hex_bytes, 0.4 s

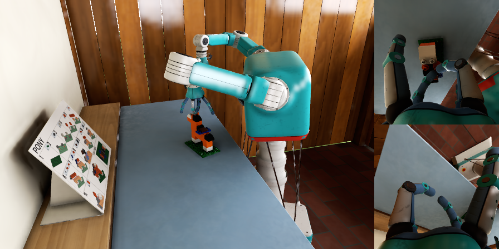R 64 452 1583, 0 100 0, 8 0 -100, 11, tips 0 -13 111, 96 0 108, 0 12 111, -92 0 112. L 18 494 1166, 5 100 0, 33 -2 94, 4, tips 0 8 112, 76 0 122, 0 -9 112, -76 0 122. Base. Camera 651, -2 43 90, 100 5 0

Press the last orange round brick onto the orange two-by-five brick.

800800800800800800E848008008008008008008008008008008008008057F4804800800800FFF800800800800800800800800800800800800800800800
